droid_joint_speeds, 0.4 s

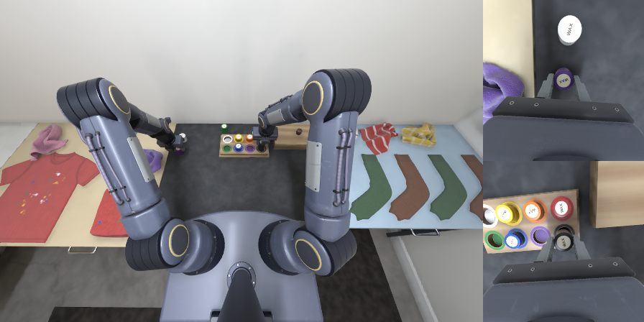R joints -24 50 -18 97 -19 28 28, 531 -105 886, 21 0 -98, -1 -100 0, 37. L joints 5 47 -20 95 -1 22 -19, 524 338 838, 21 0 -98, -1 -100 0, 37. Torso joints 552. Base. Head 0 60. Camera 40 1 1552, 50 0 -87, 0 -100 0

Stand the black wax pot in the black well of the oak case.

[0.01, 0.05, -0.01, 0.01, 0.00, -0.06, 0.01, 0.70, 0.00, 0.00, 0.00, 0.00, 0.00, 0.00, 0.00, 0.70, 0.000, 0.000, 0.000, 0.000, 0.00, 0.00]
